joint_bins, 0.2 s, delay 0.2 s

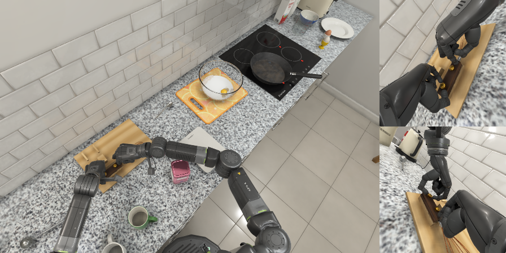R joints 80 20 -78 67 97 -30 -24, 643 52 58, 25 39 -89, 48 75 46, 0, tips 21 44 80, 18 44 123, 6 43 74, -10 40 66, -22 39 60. L joints 86 32 -78 77 69 -62 22, 631 133 46, 0 0 -100, -91 41 0, 11, tips 18 -29 106, 17 -65 109, 7 -44 64, -10 -42 57, -22 -41 51. Torso joints 273. Base. Camera 195 91 1046, 37 -37 -85, -58 -81 10

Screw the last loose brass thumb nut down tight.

128 128 128 128 128 128 128 0 128 128 128 128 128 128 128 128 128 128 128 128 128 128 128 129 107 127 115 107 80 201 29 128 128 128 128 128 128 128 128 130 128 128 128 128 128 127 128 128 128 128
